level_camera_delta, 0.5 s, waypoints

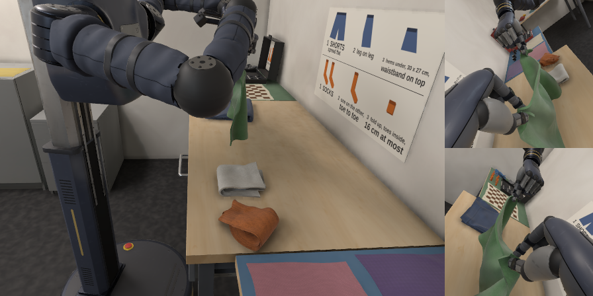R 51 170 906, 5 94 34, 12 -34 93, 0, tips 17 40 125, 16 55 126, 7 45 63, -11 43 56, -22 42 51. L 40 170 1135, 8 94 -33, -21 34 92, 0, tips 13 -38 125, 16 -54 126, 6 -45 63, -10 -43 56, -22 -42 51. Base. Camera 624, 2 45 89, 100 -4 0

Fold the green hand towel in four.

R500500500t502530485i506469483m500500500r500500500l500500500 L500500500t506468484i507534482m500501501r500500501l501501500 B500500500
